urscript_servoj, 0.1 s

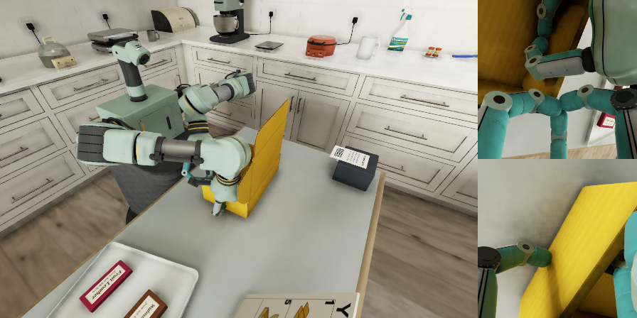R joints 123 20 -127 65 -73 107 86, 555 -155 27, -18 13 -97, -3 99 14, 9, tips 0 -15 133, 9 7 131, -8 7 131. L joints 112 4 -83 95 -119 83 45, 492 -169 88, 41 -44 -80, 76 -32 57, 1, tips 0 11 130, 3 -2 128, -10 -4 128. Torso joints 76. Base. Camera 812 -484 555, -41 64 -64, 84 54 -1
servoj([2.1409, 0.3411, -2.2213, 1.1340, -1.2819, 1.8589, 1.4940]) # right
rq_move(238) # right
set_thumb([0.000, -0.015, 0.133]) # right
set_index([0.009, 0.007, 0.131]) # right
set_middle([-0.008, 0.007, 0.131]) # right
servoj([1.9498, 0.0732, -1.4532, 1.6578, -2.0799, 1.4549, 0.7889]) # left
rq_move(253) # left
set_thumb([0.000, 0.011, 0.130]) # left
set_index([0.003, -0.002, 0.128]) # left
set_middle([-0.010, -0.004, 0.128]) # left
set_torso([0.076])
set_base([0.000, 0.000, 0.0000])

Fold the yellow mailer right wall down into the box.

servoj([2.1440, 0.3443, -2.2196, 1.1419, -1.2806, 1.8572, 1.4994]) # right
rq_move(239) # right
set_thumb([0.000, -0.013, 0.131]) # right
set_index([0.010, 0.006, 0.131]) # right
set_middle([-0.011, 0.006, 0.132]) # right
servoj([1.9447, 0.0733, -1.4572, 1.6606, -2.0828, 1.4536, 0.7921]) # left
rq_move(255) # left
set_thumb([0.000, 0.003, 0.125]) # left
set_index([-0.004, -0.001, 0.122]) # left
set_middle([-0.002, 0.000, 0.123]) # left
set_base([0.000, 0.000, 0.0002])
